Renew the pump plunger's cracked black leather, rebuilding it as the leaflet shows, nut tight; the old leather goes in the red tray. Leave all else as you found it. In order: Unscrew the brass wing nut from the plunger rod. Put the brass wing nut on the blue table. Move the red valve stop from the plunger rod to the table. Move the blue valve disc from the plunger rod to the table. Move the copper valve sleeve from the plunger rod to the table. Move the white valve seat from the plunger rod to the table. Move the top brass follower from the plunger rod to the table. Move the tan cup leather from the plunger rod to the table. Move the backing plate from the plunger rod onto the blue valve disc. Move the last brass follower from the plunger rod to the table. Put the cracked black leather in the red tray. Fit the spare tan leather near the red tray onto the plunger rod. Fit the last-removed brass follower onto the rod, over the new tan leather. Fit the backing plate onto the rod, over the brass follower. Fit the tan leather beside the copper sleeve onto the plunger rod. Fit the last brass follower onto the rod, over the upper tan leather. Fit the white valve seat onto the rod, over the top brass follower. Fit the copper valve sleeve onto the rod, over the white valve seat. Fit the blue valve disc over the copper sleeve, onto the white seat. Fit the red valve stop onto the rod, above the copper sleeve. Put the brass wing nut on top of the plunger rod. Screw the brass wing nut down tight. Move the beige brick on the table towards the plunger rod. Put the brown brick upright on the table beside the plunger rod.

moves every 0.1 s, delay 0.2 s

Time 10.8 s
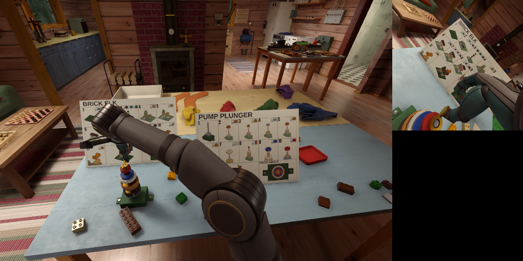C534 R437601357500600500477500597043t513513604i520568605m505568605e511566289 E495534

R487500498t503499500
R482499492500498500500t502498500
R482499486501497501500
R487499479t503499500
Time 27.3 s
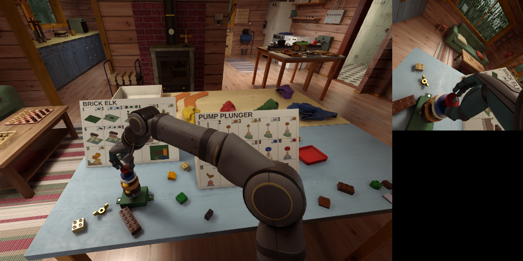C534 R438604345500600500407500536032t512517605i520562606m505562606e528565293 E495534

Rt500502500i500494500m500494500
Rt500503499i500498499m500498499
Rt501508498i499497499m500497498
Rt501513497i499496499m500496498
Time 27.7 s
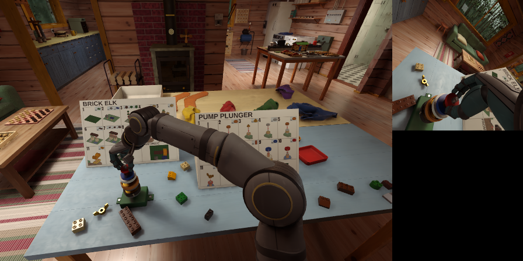C534 R438604345500600500407500536026t512519605i520557606m505558606e528565293 E495534

R501498500i499495499
R501489500t501512497i499494498m500495498
R500478500i499493498m500494498
R499464498500499500500
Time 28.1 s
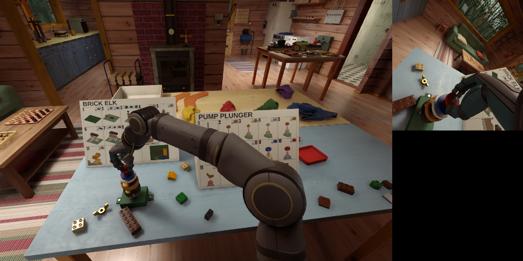C534 R438603345500600500407500536024t512521604i520558606m506558605e528565293 E495534

R497459494i499494499
R490480483500498500500
R483510471500497500500
R477535463500496500500
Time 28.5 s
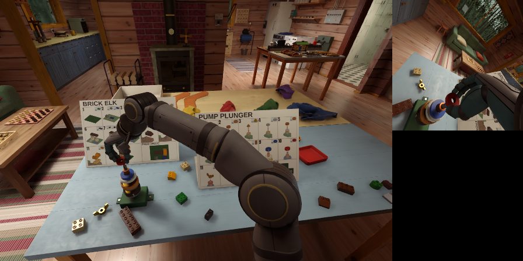C534 R437593344500600500406500535024t512521604i520557605m506558605e526565293 E495534

R476546460500496500500
R476550460500496500500
R477552462499496500500e495500499
R480556466499496500500e493503503
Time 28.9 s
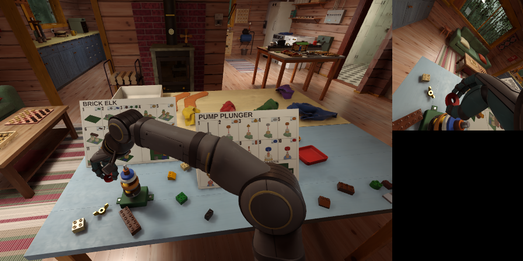C534 R430603332500600500405500531024t512521604i520557606m506558605e525563290 E495534

R483559471499496500500e491505507
R487561477500496500500
R490561484500496501500
R495554490
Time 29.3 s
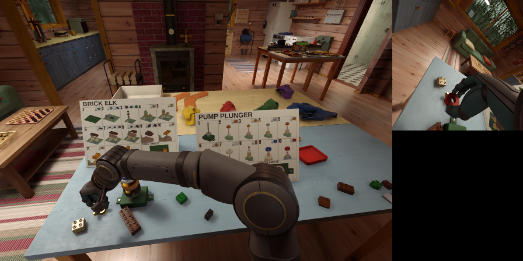C534 R423622321500600500404501527024t512521604i520557606m506558605e522564290 E495534

R498544495500498501500
R500531498
R501521500500499500500
R501512500
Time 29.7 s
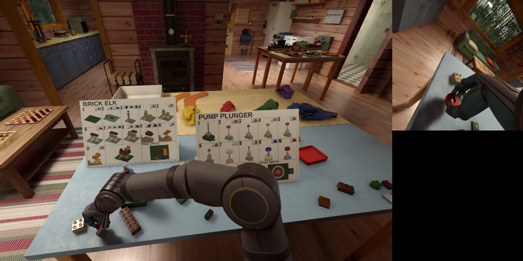C534 R421640318500600500403500524024t512521604i520557606m506558605e519566293 E495534

hold
hold
hold
hold
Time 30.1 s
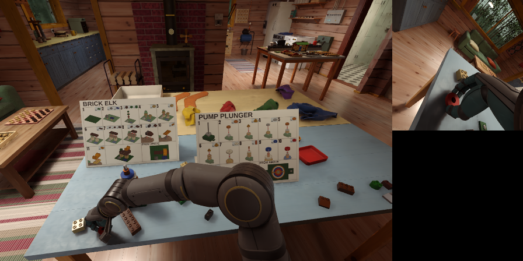C534 R421644317500600500403500523024t512521604i520557606m506558605e517567295 E495534

Rt501506499i500497499m500497499
Rt499500500i500499500m500499500
Rt500499500i500501500m500501500
Rt500499500i500502500m500502500
Rt500498500i500503500m500503500
Rt500498500i500503500m500503500
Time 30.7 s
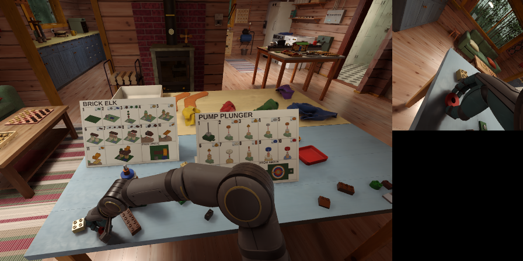C534 R421644317500600500403500523026t512519605i520558606m506558605e517567295 E495534

Rt500493500i500508500m500507500
hold
Rt501495500m500505500
hold
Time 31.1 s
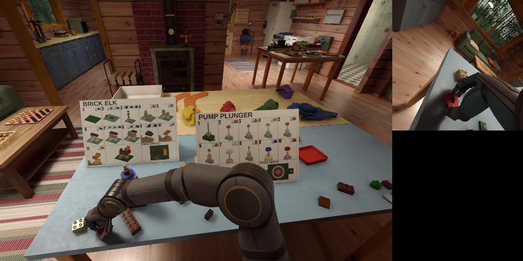C534 R421644317500600500403500523033t512516605i520562606m506562606e517567295 E495534

hold
hold
R501494500500501500500t500495500i500504500m500505500
R501485501500502500500i500505500
R502470503500505500500
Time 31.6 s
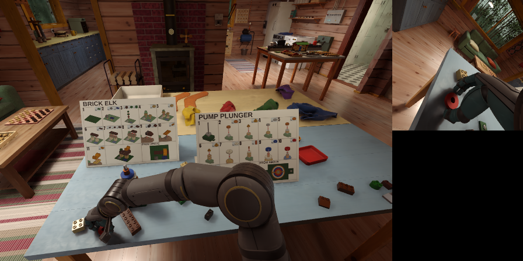C534 R421644317500600500403500523043t513512605i520567606m506567605e517567295 E495534

R504454507500509500500
R509444512500512500500
R514439520500514500500
R519442527500515500500
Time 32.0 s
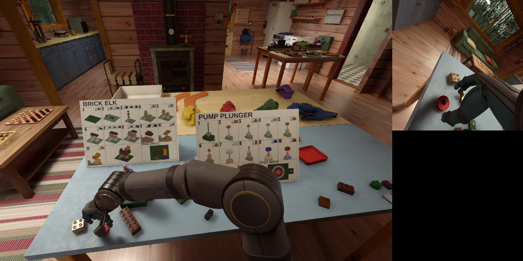C534 R422634319500600500404500530052t513507605i520572606m506572605e519565291 E495534

R523447535500515500500
R526452540500515500500
R528455544500515500500
R528463543500515500500
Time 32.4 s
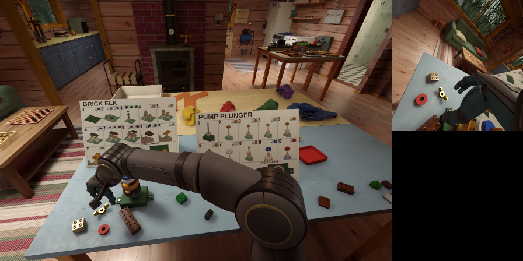C534 R427615328500600500411500545052t513507605i520572606m506572605e522561285 E495534

R526477540500514500500
R521493532500511500500
R513506520500508500500
R506511509
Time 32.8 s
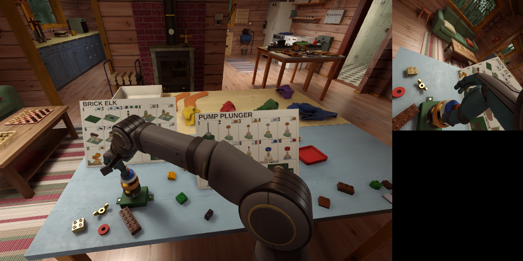C534 R436604341500600500420500559052t513507605i520572606m506572605e524560284 E495534

hold
hold
hold
hold
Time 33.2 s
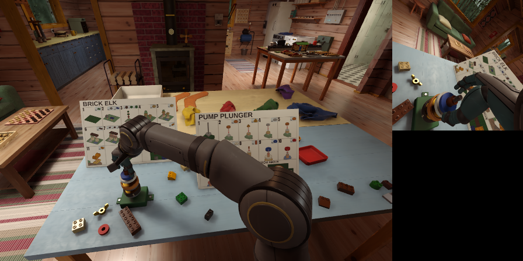C534 R438607345500600500423500563052t513507605i520572606m506572605e524561285 E495534

R501505500e502501503
R501510500
R501511500
R501507501
hold
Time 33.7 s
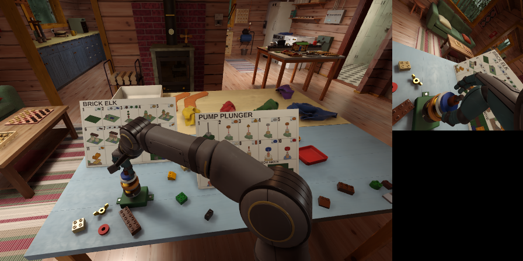C534 R438609345500600500423500563052t513507605i520572606m506572605e525561285 E495534

hold
R501500500
Rt500506500i500496500m500495500
R501500500
Ri500496500m500495500
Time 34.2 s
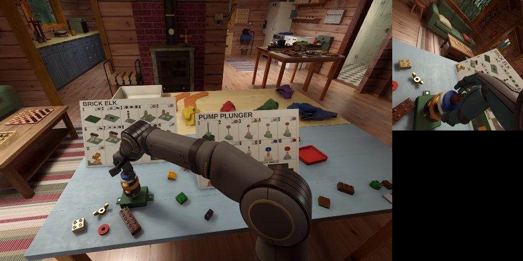C534 R438611345500600500423500563052t513507605i520572606m506572605e525561285 E495534

Rt500504500i500495500m500495500
Rt500504500i500495500m500495500
Rt500504500i500495500m500495500
Rt500501500i500494500m500494500
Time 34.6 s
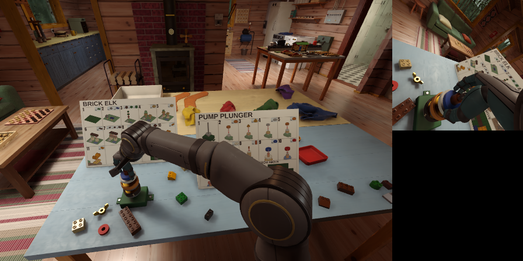C534 R438611345500600500423500563042t513513605i520568606m506566606e525561285 E495534

Rt500499500i500494500m500500499
Rt500501500i500499500m500499500
Rt500507499i499499499m500498499
Rt501511498i499498499m499495499
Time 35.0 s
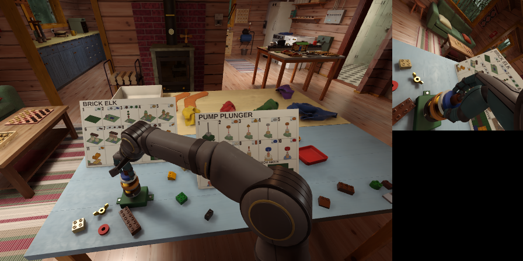C534 R438611345500600500423500563037t513512605i520561606m506563605e525561285 E495534

Rt501509499m500496499
R500494500i500496500m500495499
R500484500
R501470500
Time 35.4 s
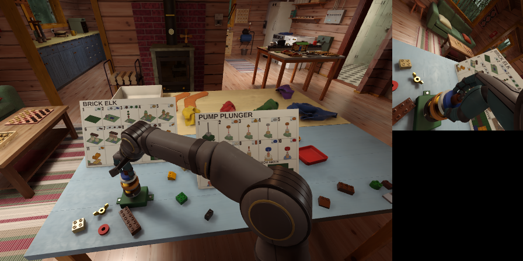C534 R438611345500600500423500563035t513515604i520562605m505563605e525561285 E495534

R501456501t500508499
R503446502
R507439504
R516455508
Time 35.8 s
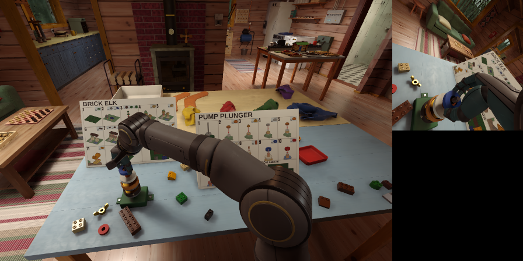C534 R438603345500600500423500563035t513514605i520562606m506562605e524561285 E495534

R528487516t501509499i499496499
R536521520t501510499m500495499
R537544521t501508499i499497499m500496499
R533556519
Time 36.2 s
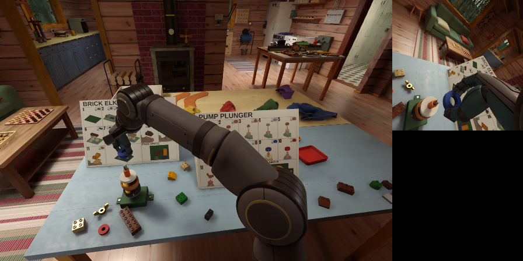C534 R442588347500600500423500563035t513514605i520562606m506562605e524561286 E495534

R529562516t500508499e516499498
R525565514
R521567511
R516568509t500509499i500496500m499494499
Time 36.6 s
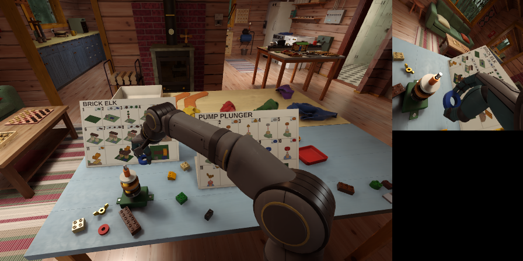C534 R453604353500600500423500563035t513514605i520562605m506562606e530559283 E495534

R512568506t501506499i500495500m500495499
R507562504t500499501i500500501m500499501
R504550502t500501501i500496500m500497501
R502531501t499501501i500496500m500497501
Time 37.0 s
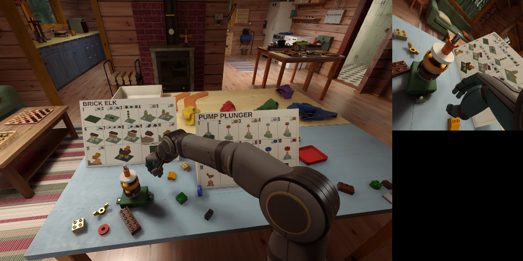C534 R459627357500600500423500563021t513523604i520557605m505557604e533561287 E495534

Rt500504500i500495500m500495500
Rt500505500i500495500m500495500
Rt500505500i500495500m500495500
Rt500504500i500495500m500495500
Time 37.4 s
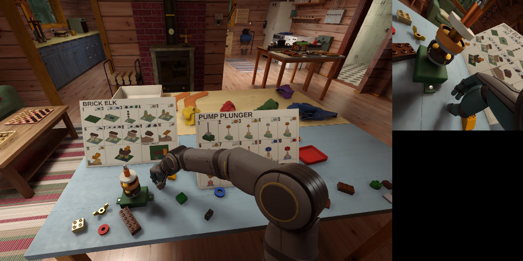C534 R460640357500600500423500563014t513525604i520553605m505553605e533563291 E495534

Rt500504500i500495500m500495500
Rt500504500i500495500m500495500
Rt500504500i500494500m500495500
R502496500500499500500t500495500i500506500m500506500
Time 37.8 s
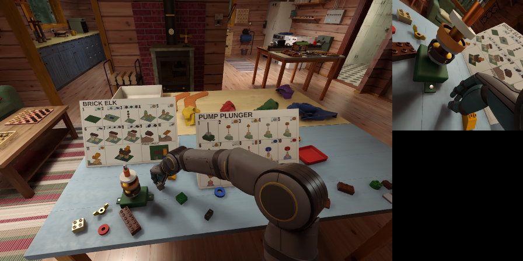C534 R460640357500600500423500563004t513530605i520547606m505547606e533563291 E495534

R504487500500496500500t500489500i500509499m500513500
R513478499500492500500t500483500i501518500m500515500
R531472498500487500500t500481500i500519500m500516500
R549471496500482500500t500483500i500518500m500517500
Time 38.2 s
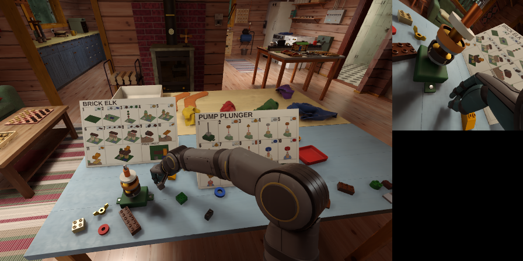C534 R461638357500600500421500562013t513526605i520550605m505553605e535563290 E495534

R562473495500479500500i500512500
R567475494500478500500
R568476494500478501500i500503500e550511488
R569476494500478501500e548515490
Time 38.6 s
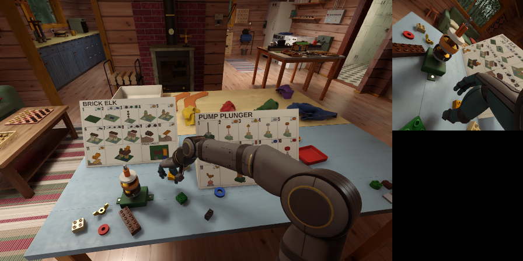C534 R473630356500600500412500548048t513509605i520569606m506569606e545563287 E495534

R570477494499478500500
R570483494499478499500
R568496495499477499500
R562513495500478500500
